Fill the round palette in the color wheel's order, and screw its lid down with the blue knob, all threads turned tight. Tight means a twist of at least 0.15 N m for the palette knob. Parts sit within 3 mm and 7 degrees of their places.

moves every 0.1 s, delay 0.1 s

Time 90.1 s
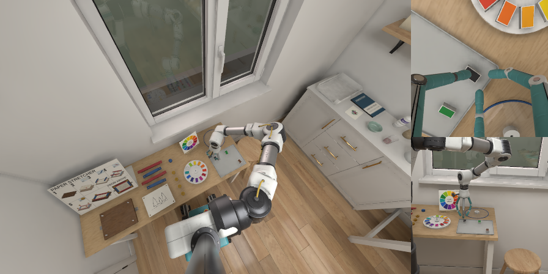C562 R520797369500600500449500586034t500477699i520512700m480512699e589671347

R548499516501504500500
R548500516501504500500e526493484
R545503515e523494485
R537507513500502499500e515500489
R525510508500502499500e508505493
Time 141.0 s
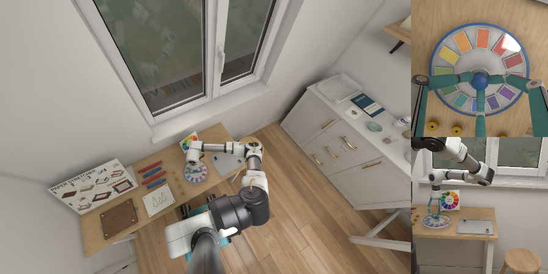C561 R480798339500600500522500403022t500483698i511514698m486511698e567708340

hold
Rt500517494i477485490
hold
Rt500516494i479485490m521482490
Rt500508498i490493496m509490496
Rt500501500i500501500m500501500
Rt500499500i500501500m499501500
Rt500499500i501501500m498500500
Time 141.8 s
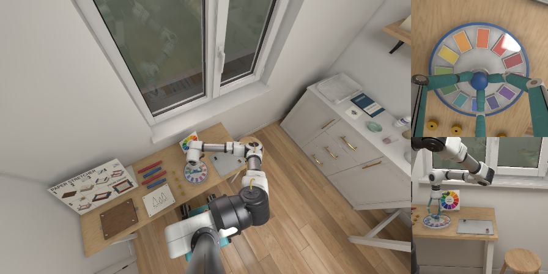C562 R480798339500600499523500403026t500481698i513515699m484513699e567708340

Rt500498500i501501500m498500500
Rt500497500i502501500m497500500
Rt500493500i509502500m494502500
Ri509500500
Rt500496501i507499501m496501501
Ri503498501
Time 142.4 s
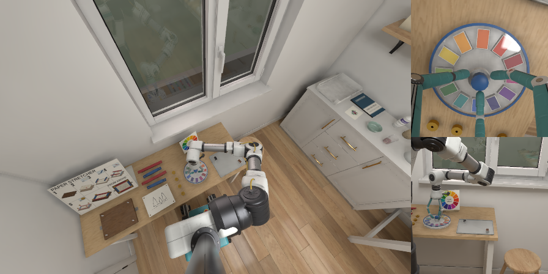C562 R480798339500600499522499403041t500474699i522515699m477514699e567708340

R499489498501501500500
R499474498
R501456497501501500500
R504445493
R509441485
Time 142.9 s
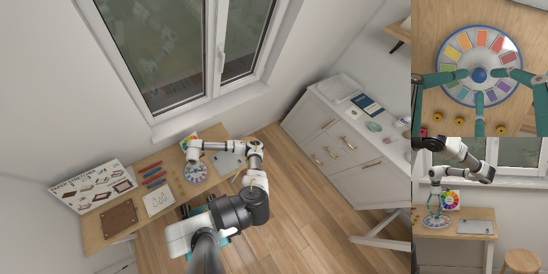C562 R480785338499600501521501402042t500473699i523514700m476514700e569704342

R514443477
R516452475
R515464477
R510478484
R505489491
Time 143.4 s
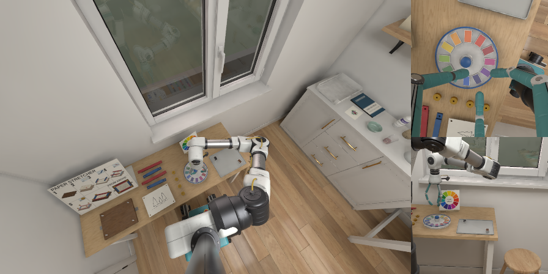C561 R486766329499600501521501402042t500473699i523514700m476514700e574698344

hold
hold
hold
hold
hold
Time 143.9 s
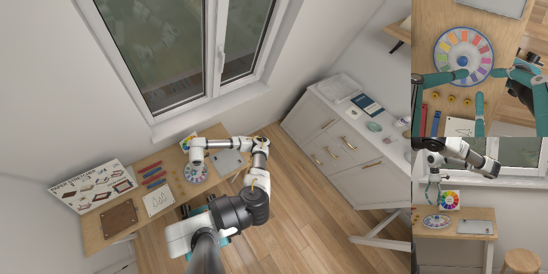C562 R487765329500600500521500402042t500473699i523514700m476514700e574698344

hold
R499500498
hold
hold
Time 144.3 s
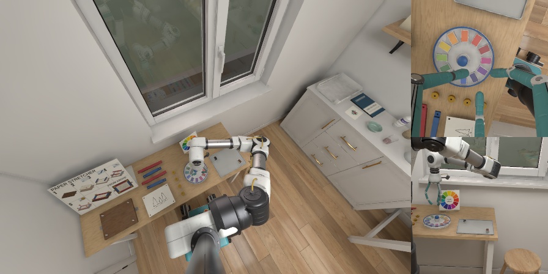C562 R487766328500600500521500402042t500473699i523514700m476514700e574698344

R499499499
hold
hold
hold
hold
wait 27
done
